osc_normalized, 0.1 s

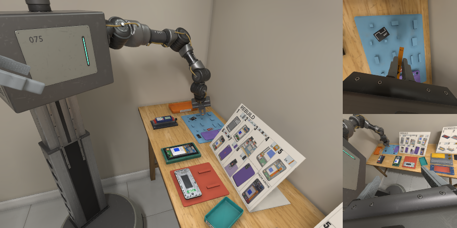R 368 -167 590, 10 81 -57, 99 -14 -3, 110. L 284 700 102, 0 38 -92, 81 54 23, 12. Base. Camera 805 -266 719, -54 67 -51, 77 64 2

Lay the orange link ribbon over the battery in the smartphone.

[0.000, 0.000, 0.000, 0.000, 0.000, 0.000, -1.00, 0.017, -0.073, 0.008, -0.058, -0.016, 0.098, 0.84, 0.000, 0.000, 0.000]
